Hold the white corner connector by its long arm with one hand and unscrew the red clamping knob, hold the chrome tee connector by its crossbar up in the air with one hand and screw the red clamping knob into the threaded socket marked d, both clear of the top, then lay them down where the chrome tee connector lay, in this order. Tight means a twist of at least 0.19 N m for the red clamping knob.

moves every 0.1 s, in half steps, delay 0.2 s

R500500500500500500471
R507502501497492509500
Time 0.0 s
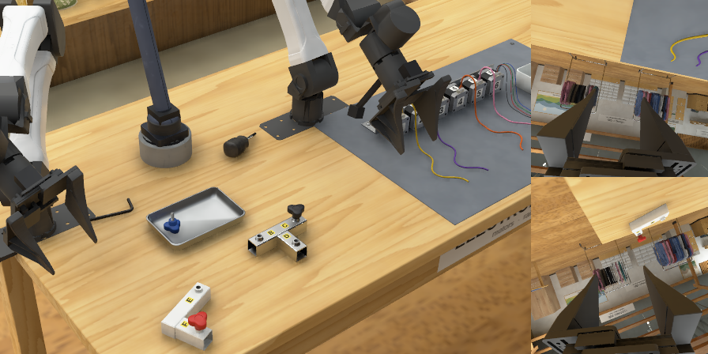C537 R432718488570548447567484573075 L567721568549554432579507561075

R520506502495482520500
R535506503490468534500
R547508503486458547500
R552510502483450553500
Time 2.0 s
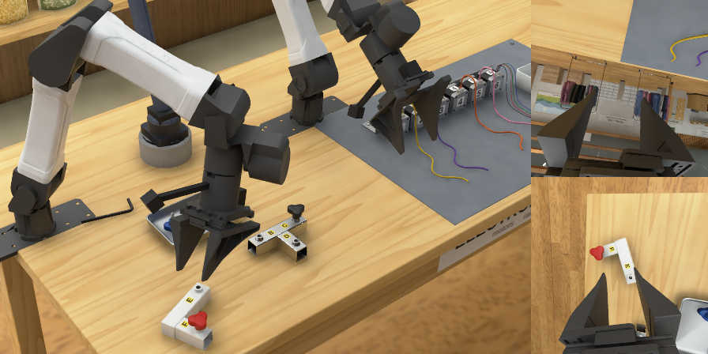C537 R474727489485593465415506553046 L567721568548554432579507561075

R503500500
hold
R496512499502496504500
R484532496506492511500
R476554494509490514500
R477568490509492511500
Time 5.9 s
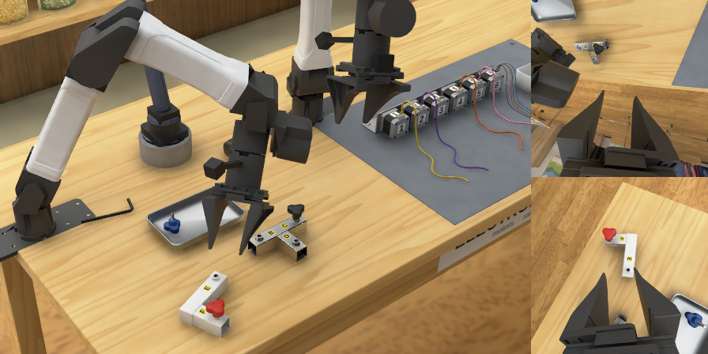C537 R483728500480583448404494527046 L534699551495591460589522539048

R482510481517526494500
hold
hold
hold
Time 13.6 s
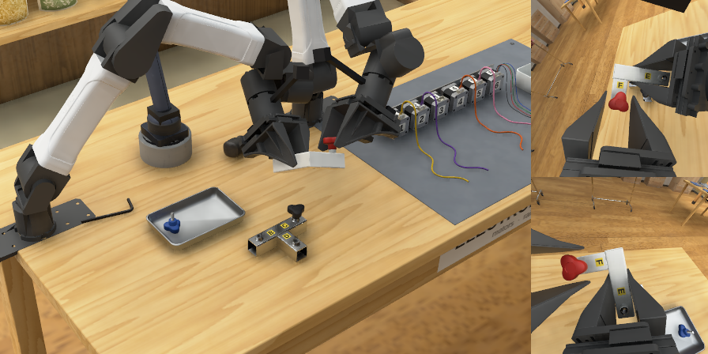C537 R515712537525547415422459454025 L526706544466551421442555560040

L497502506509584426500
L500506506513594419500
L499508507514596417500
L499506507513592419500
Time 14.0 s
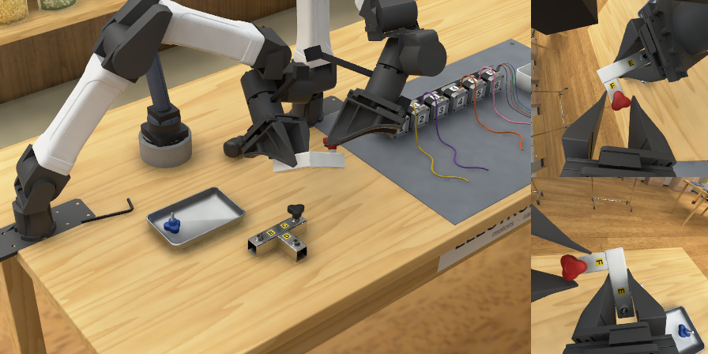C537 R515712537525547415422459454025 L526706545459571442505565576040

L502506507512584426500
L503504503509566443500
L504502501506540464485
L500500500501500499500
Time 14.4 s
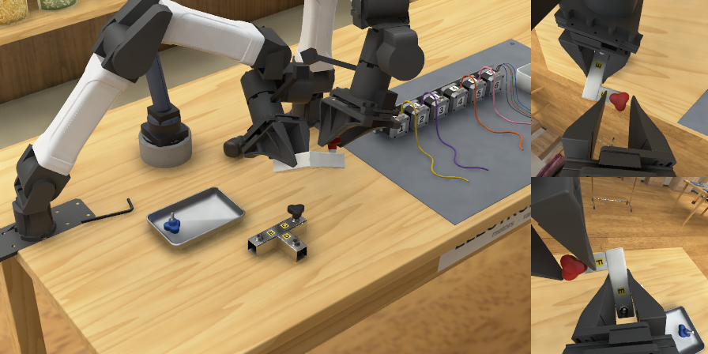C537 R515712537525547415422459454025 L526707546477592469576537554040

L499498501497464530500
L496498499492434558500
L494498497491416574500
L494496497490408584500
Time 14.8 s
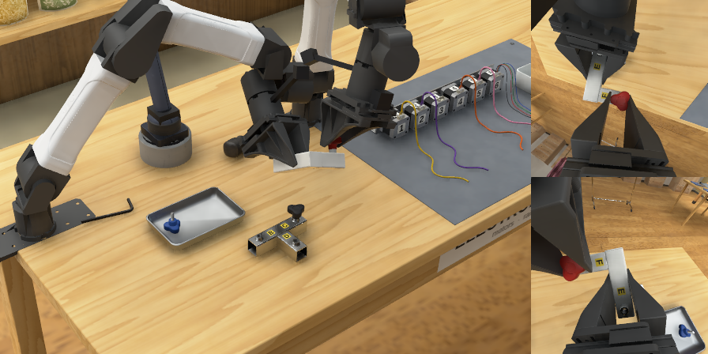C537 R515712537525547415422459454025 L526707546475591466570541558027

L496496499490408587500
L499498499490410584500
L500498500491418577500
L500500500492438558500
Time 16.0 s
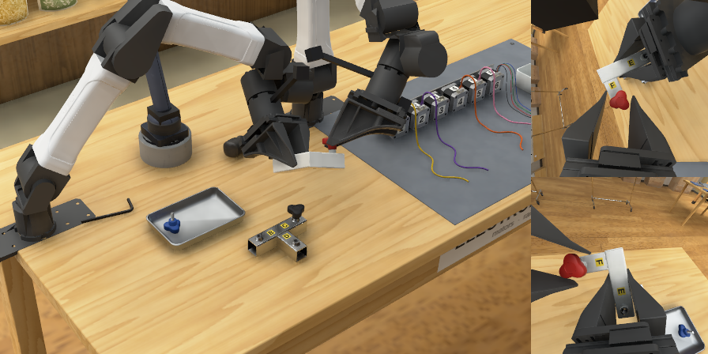C537 R515712537525547415422459454025 L526706545459571443505564576040

L502506507513582427500
L503504503509566443500
L503502503506540464485
L500502500501502499500
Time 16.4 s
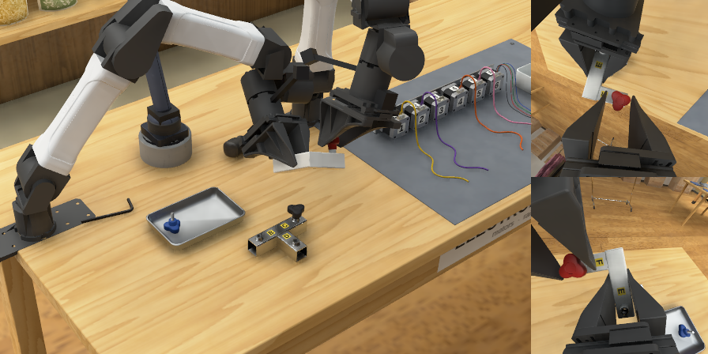C537 R515712537525547415422459454025 L526707546477592469575537554040

L499500499497464530500
L493498496492434558500
L493496496490416575500
L493496496489408585496
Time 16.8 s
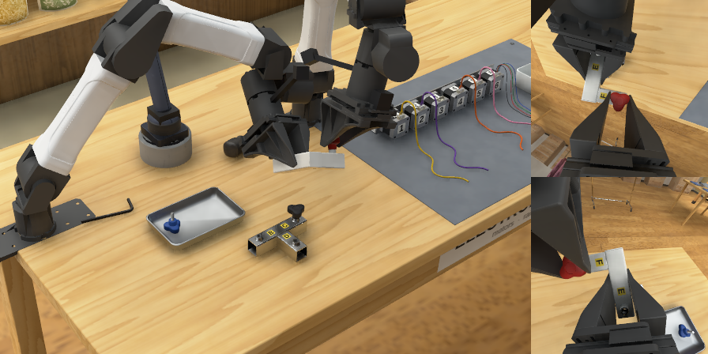C537 R515712537525547415421459454025 L526707546475591467570541559029

L496496496488404587500
L500496497489410582500
L501496499488420574500
L501498499491438557500
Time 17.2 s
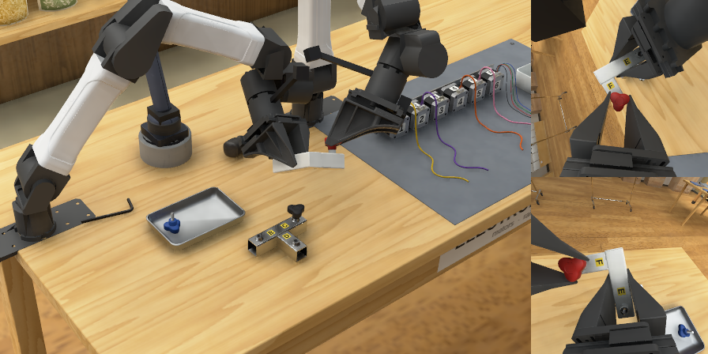C537 R515712537525547415422459454025 L526706545460567438491565576028

L500500500493462534512
L499502501497500500500
L496504502503538467500
L493502502508568439500
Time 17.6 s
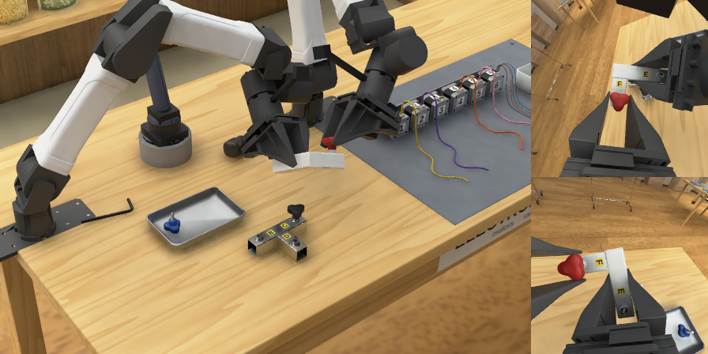C537 R515712537525547415422458454025 L526705545466551421444556561040

L497502503509586423500
L497504506510596416500
L499506507513594419500
L500506508514590420500
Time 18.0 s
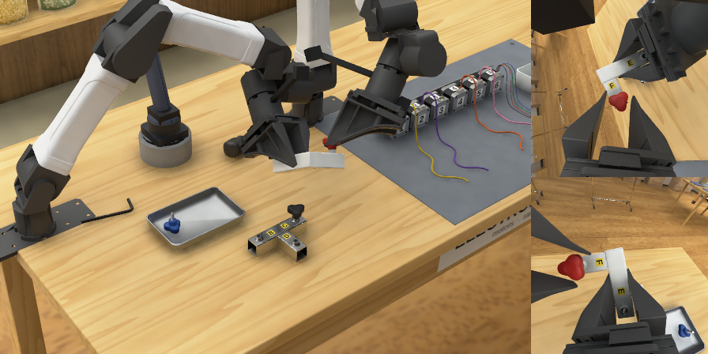C537 R515712537525547415422459454025 L526706545459571443505565576040

L502506507513584425500
L503504506509564443500
L503502503506540464485
L501500499501502499500
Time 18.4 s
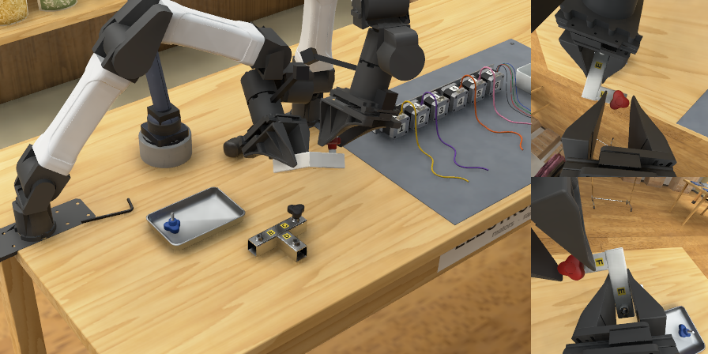C537 R515712537525547415422459454025 L526707546477592469575537554040

L498498496497466530500
L491496495492436558500
L493494493489414577500
L493494493486406585500
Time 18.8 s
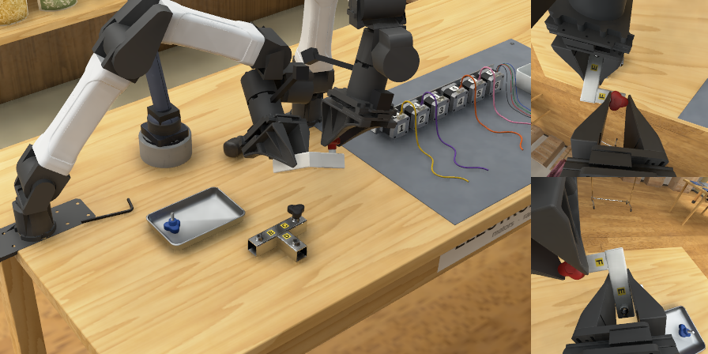C537 R515712537525547415421459454025 L526707547475591468571540559027

L496494493486404585500
L500494494487408581500
L503496494488418574500
L503498494491438557500
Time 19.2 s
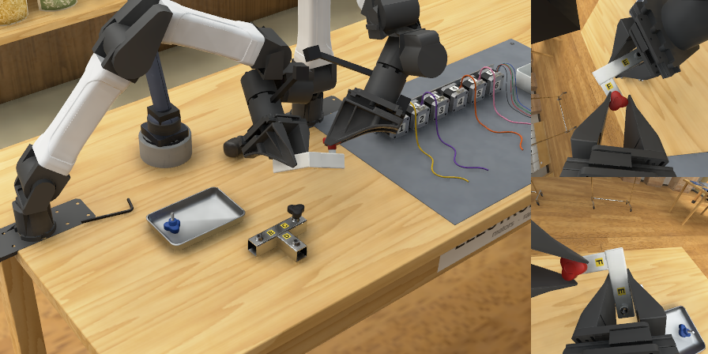C537 R515712537525547415421459454025 L525706546459567438491564576027

L501500496494462536513
L501502499499500501500
L499504501503534467500
L494502500506566440500
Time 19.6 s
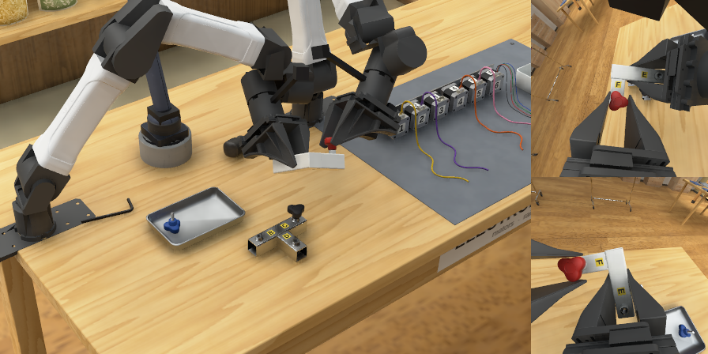C537 R515712537525547415421459454025 L526705545465551421444556561039

L497502503509584423500
L499504504513596416500
L499506507514596415500
L500508508514592420500
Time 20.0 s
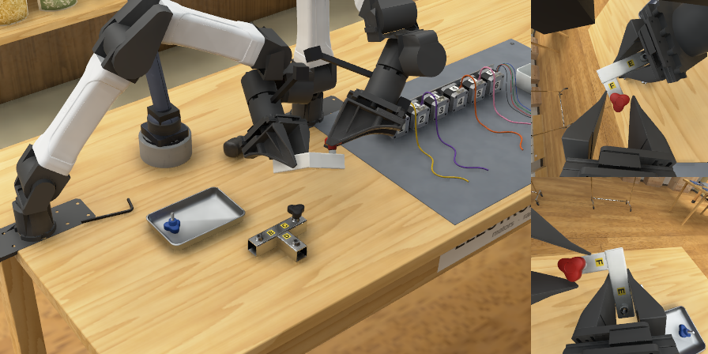C537 R515712537525547415421459454025 L525706545460571442505565576040

L503508508513582427500
L503504506509564443500
L503502503507544460500
L501502501505524480500
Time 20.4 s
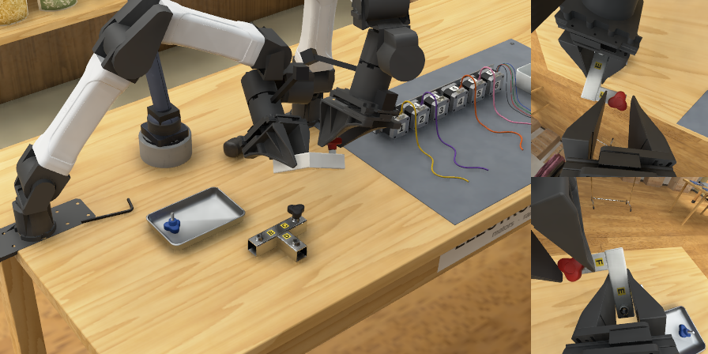C537 R515712537525547415421459454025 L526707546477592469575537555040

hold
hold
hold
L499498499496478519485
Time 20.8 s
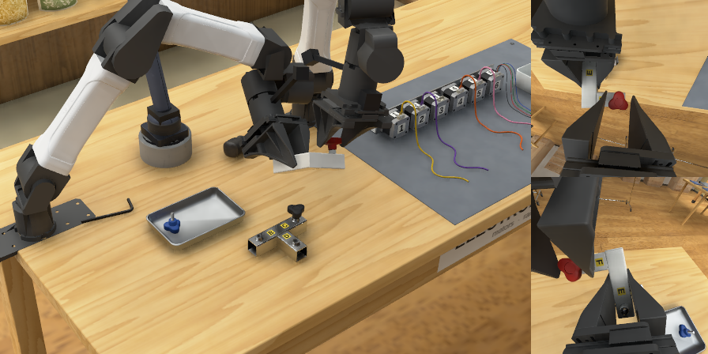C537 R515712537525547415421459454025 L526707546485595474586526543040

L496496496494454538500
L493496496492430561500
L493494496490416575500
L493494496487408584496
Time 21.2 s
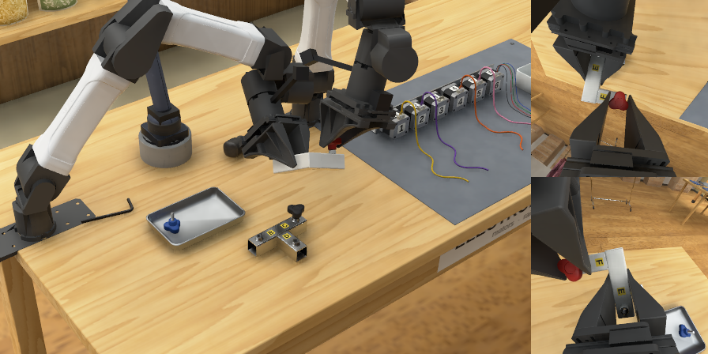C537 R515712537525547415421459454025 L526707546475591467570540559029

L496494496488406587500
L499496499487410584500
L500496500490418575500
L501498501492440555500
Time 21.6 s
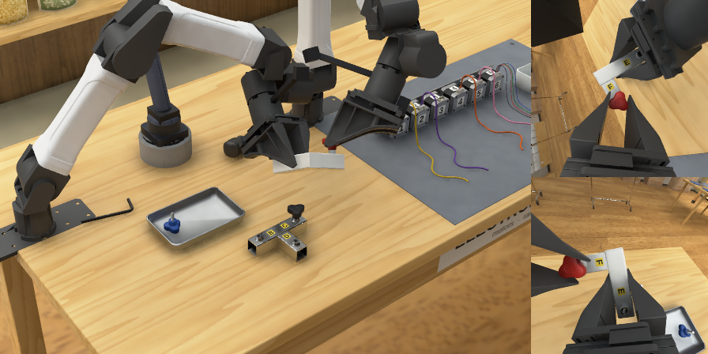C537 R515712537525547415421459454025 L525706545459567438491565576029

L500502503494462536511
L497504503499502501500
L497506503505536469500
L494502500506568440500
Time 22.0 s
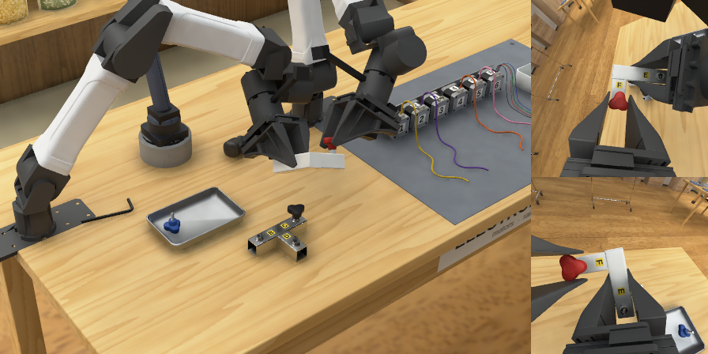C537 R515712537525547415422459454025 L526705545466551421444556561039

L497500503507584425500
L496502504511594418500
L496506507514594417500
L499508507514592420500
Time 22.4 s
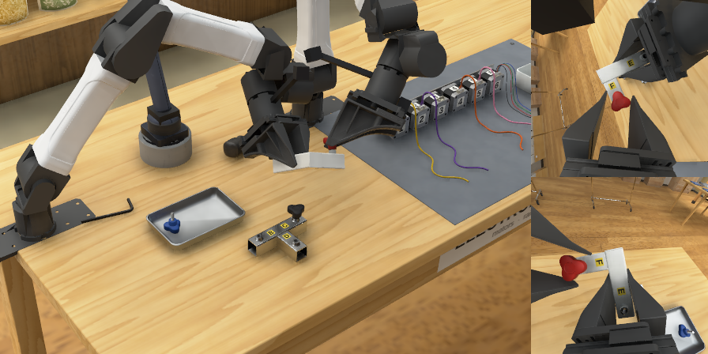C537 R515712537525547415422459454025 L525706545459571442505565576040

L504508507512584426500
L504506504509566443500
L503504503506538464485
L500500500501500499500
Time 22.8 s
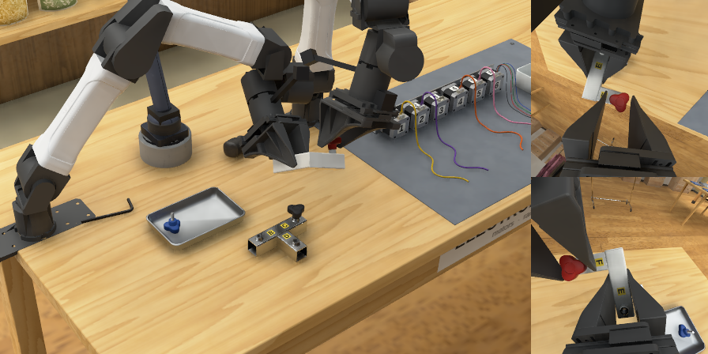C537 R515712537525547415422459454025 L526707546477592469576537554040

L499496499497466530500
L494496497492434558500
L494496497490414575500
L494494497489406585500
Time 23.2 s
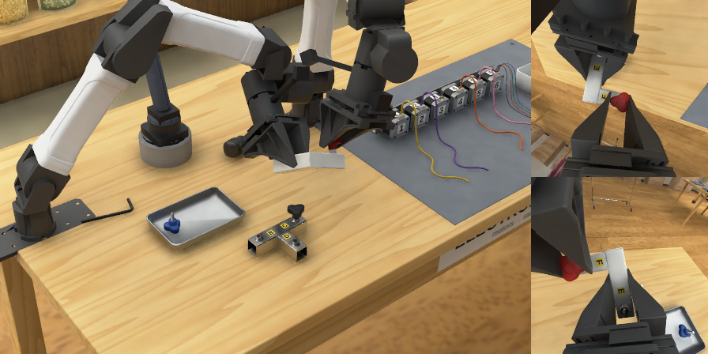C537 R515712537525547415422459454025 L526707546475591467570541558027

L496496499490406587500
L497496500490412581500
L500498503491418577500
L499500504494438560500
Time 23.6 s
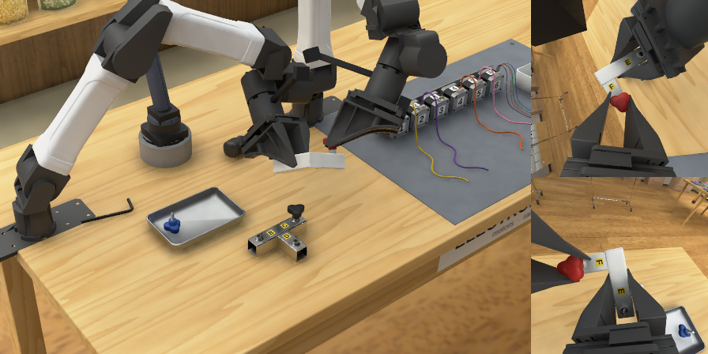C537 R515712537525547415422459454025 L526706545460567438492565576027

L496502504494464538513
L496504504500502503500
L493506504506538470500
L492500503508568442500
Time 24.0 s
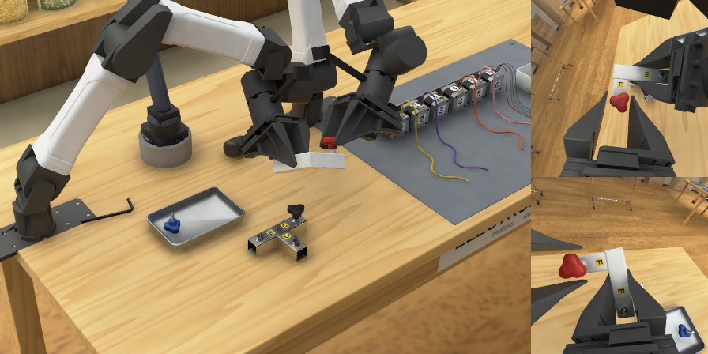C537 R515712537525547415422459454025 L526705544466551421444557561040

L494498503507586425500
L496502504511594418500
L497508506514594417500
L500508508514590420500
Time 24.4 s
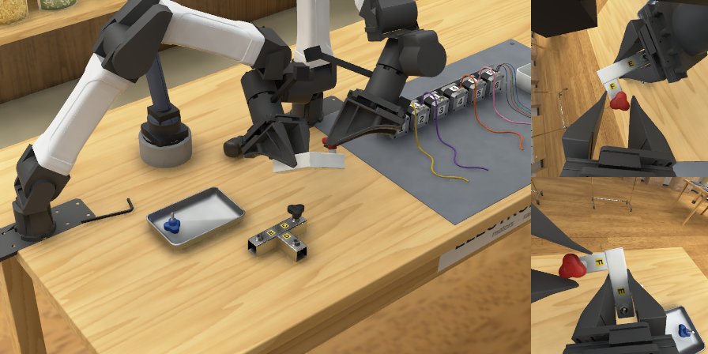C537 R515712537525547415422459454025 L525706545459571442505565576040

L503506508512584426500
L503504506509564443500
L503502503506540464485
L500500500501502499500
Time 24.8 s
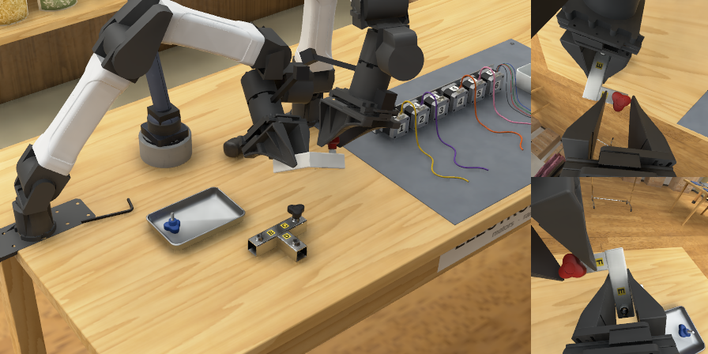C537 R515712537525547415422459454025 L526707546477592469575537554040

L496498499497466533500
L493496496491434560500
L493496496489414577500
L494496495489406585496
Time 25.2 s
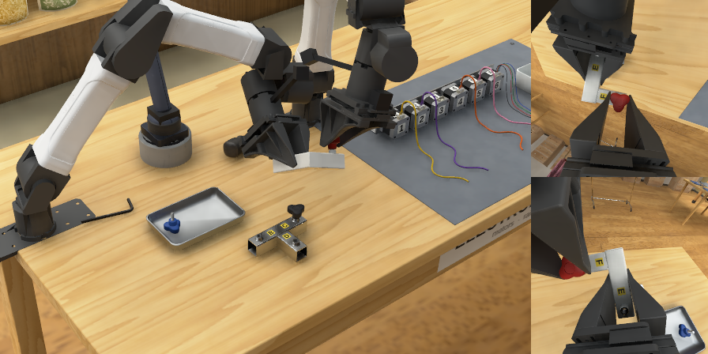C537 R515712537525547415421459454025 L526707546475591467570540559029

L494494495488406587500
L497496497489410582500
L500496497488420574500
L500498500491438557500
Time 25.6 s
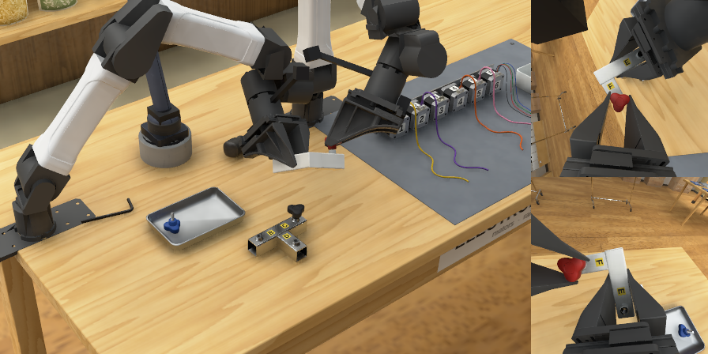C537 R515712537525547415422459454025 L525706545460567438491564576028

L499500501493462534512
L496502502497502500500
L493504502503538467500
L492502500506568440500
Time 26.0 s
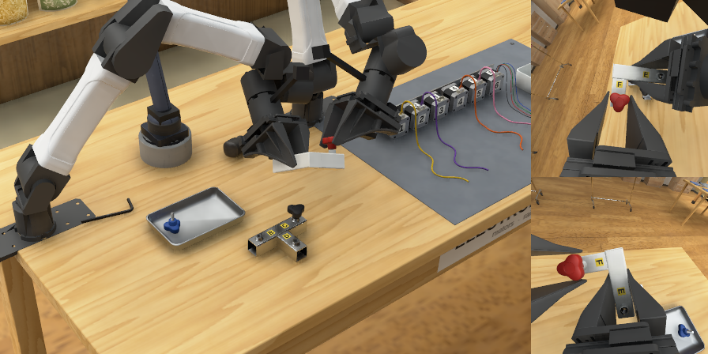C537 R515712537525547415422459454025 L526705545466551421444556561040

L496502502507584425500
L497506503511594418500
L497508506514596415500
L502508507515592419500
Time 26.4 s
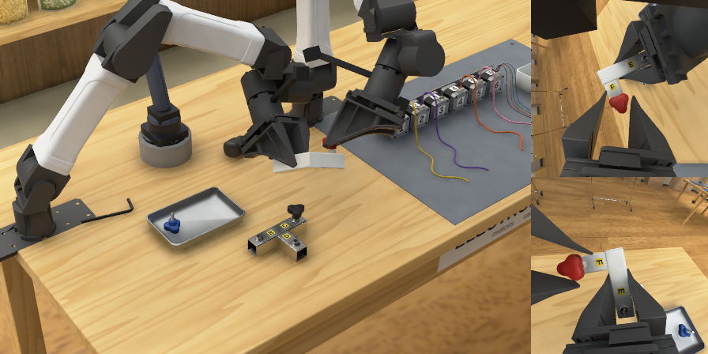C537 R515712537525547415421459454025 L525706545459570442504565576040

L502506507513584427500
L504504504509566443500
L503502503506540464485
L501498501501502499500
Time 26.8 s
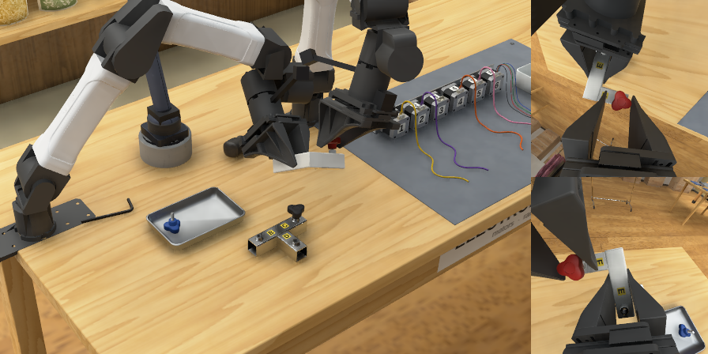C537 R515712537525547415421459454025 L525707546477592469575537554040

L497496497495466531500
L488494495491436560500
L488492495487414578500
L490492493486406585500
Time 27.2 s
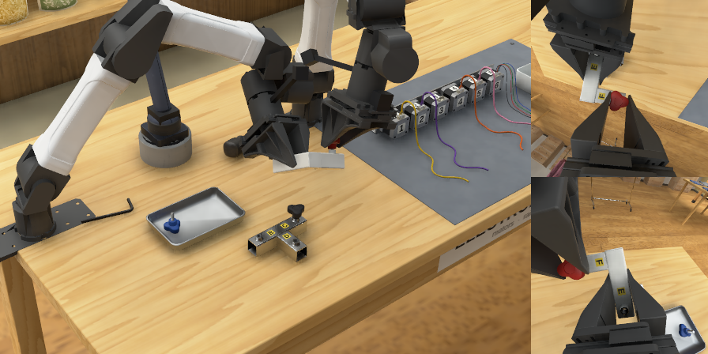C537 R515712537525547415421459454025 L526707546476591468571540559027

L493492493488406587500
L497492494487410584500
L500494497487418575500
L501496499489438558500
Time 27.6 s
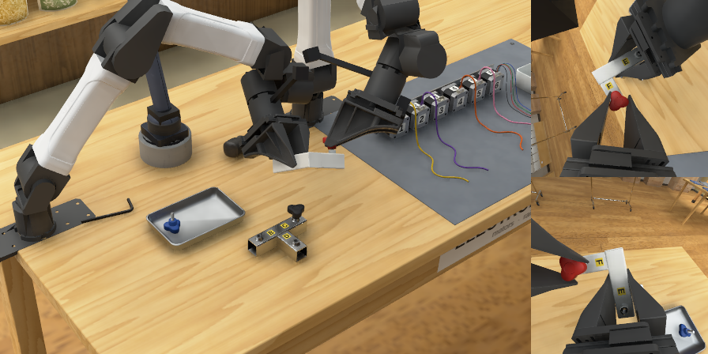C537 R515712537525547415421459454025 L525706545460568439492564576027

L501496501493458540513
L499498501496482519500
L499500501
hold
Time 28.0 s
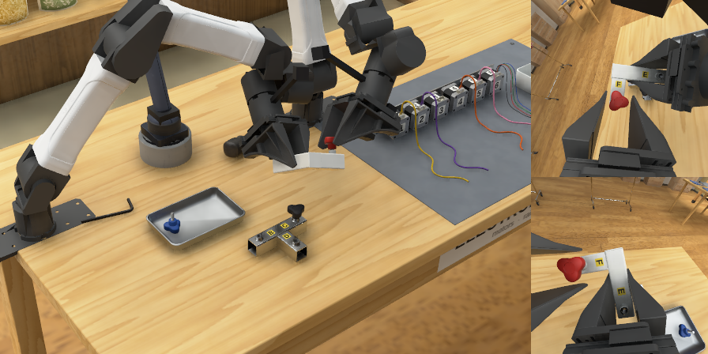C537 R515712537525547415421459454025 L526705545466550421442556560040

hold
L497502500504520481500
L496502502506544462500
L493500499508570439500
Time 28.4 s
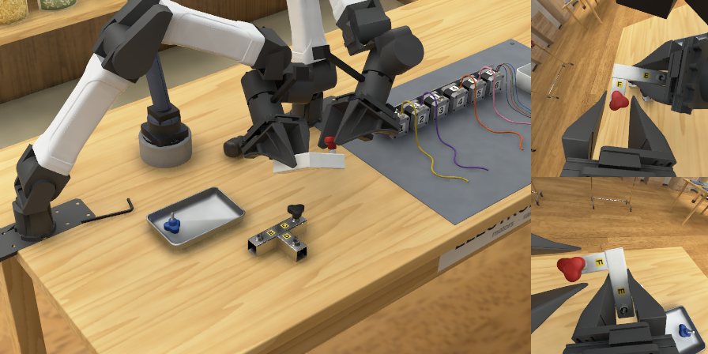C537 R515712537525547415421459454025 L526705545466550420442556560040

L493502502509584426500
L497504503511594418500
L500506506514596417500
L502508507514592420500
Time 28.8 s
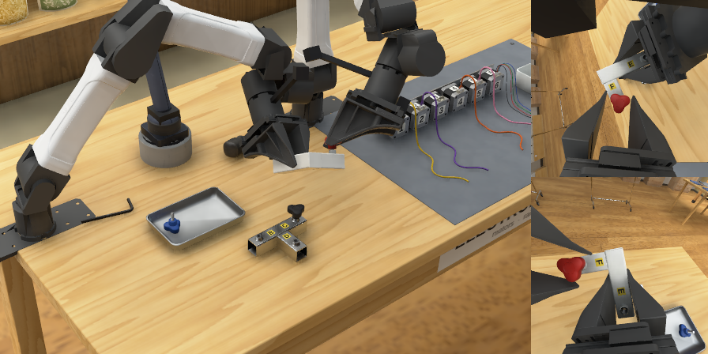C537 R515712537525547415421459454025 L525706545460571442504565576040

L502508507513584427500
L502506504511566442500
L501502501506540464485
L501500501501500499500
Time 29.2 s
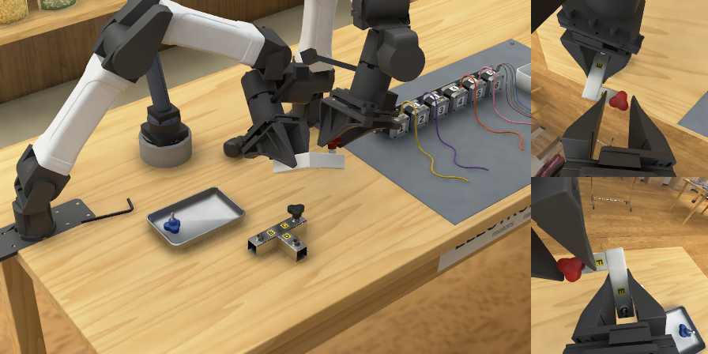C537 R515712537525547415421459454025 L525707546477592469575537554040

L497498497495466531500
L493496496491436560500
L493496496489414577496
L493494496487408584500
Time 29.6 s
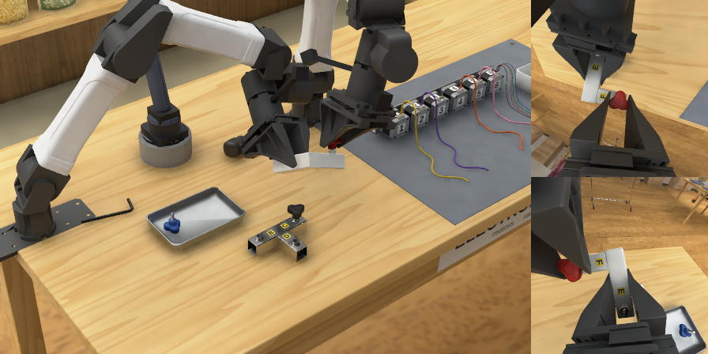C537 R515712537525547415421459454025 L526707546475591467570540559029

L494492495488406587500
L497494497489410582500
L500494497489418577500
L500496500489438558500
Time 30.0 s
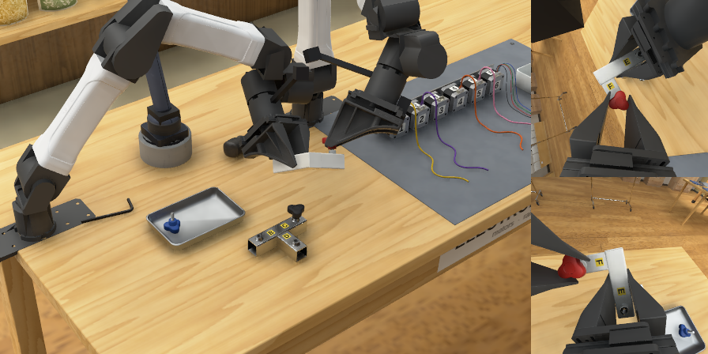C537 R515712537525547415421459454025 L526706545459568439492564576029

L499498501493464534511
L496500502499502499500
L496502502503536467500
L493500502508568442500
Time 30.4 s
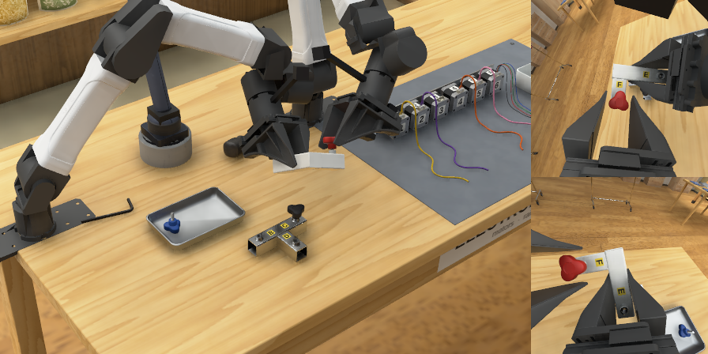C537 R515712537525547415421459454025 L526705544466551421444556561040

L494502503509586426500
L496504504511594418500
L497508509513594416500
L502508507514592420500
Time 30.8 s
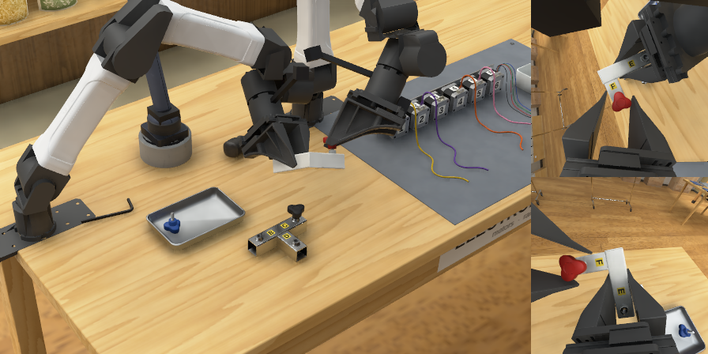C537 R515712537525547415421459454025 L525706545459571442505565576040

L504508507513584427500
L504506504509564443500
L503502503506540464485
L500500500501500499500
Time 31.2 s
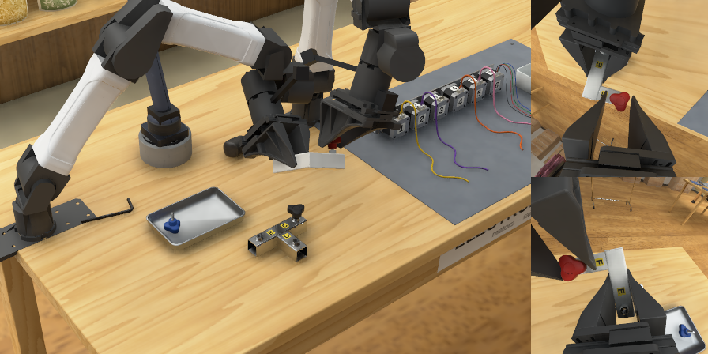C537 R515712537525547415421459454025 L526707546477592469575537554040

L496498499495466531500
L496496499492434558500
L494494497491414577500
L494494497490406584500
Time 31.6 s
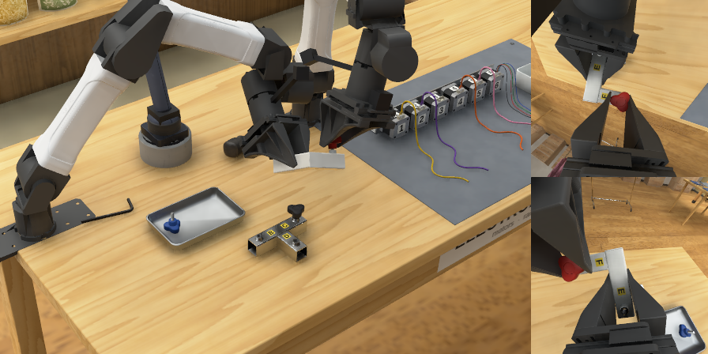C537 R515712537525547415421459454025 L526707546475591466570541558027

L496494499489406585500
L499494499489410582500
L499496501490420575500
L499498501492440558500
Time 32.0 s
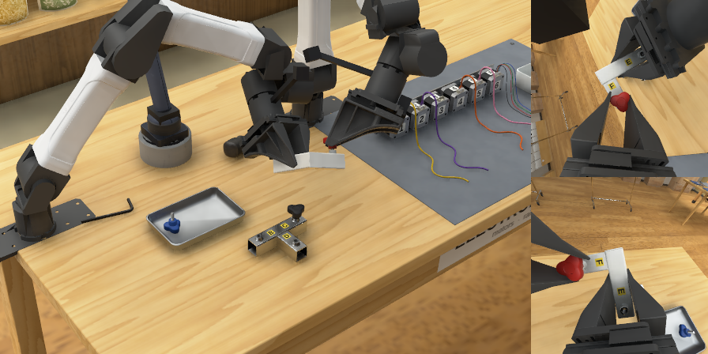C537 R515712537525547415421459454025 L526705545460567437491565575027

L496500502494464538513
L493502502500502503500
L492504503505538472500
L492502503508568442500
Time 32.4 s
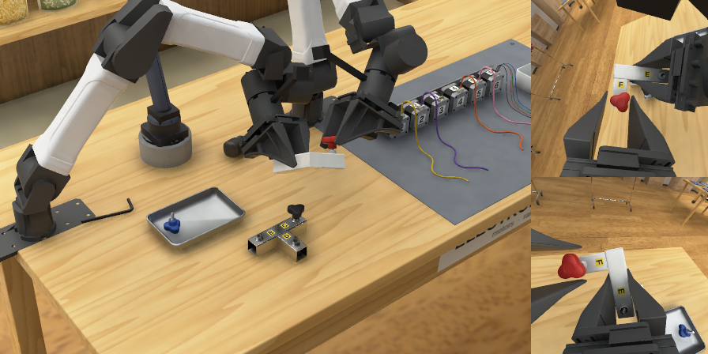C537 R515712537525547415421459454025 L526705544466551421445557561040

L492502503509586426500
L496502504511594418500
L499506507513594419500
L500508508514592420500
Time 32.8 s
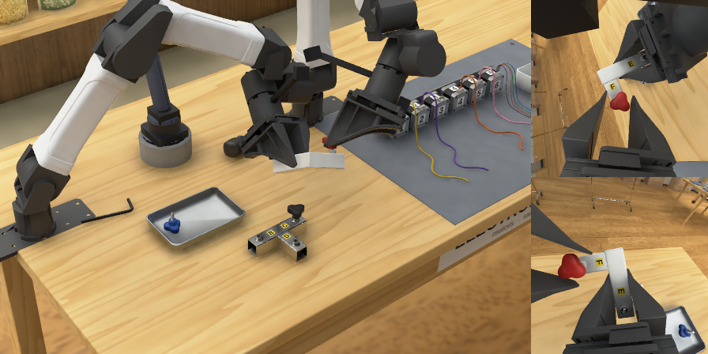C537 R515712537525547415421459454025 L525706545459571443505565576040

L502506507513584427500
L502504504509564443500
L501502501506540464485
L500500500501500499500
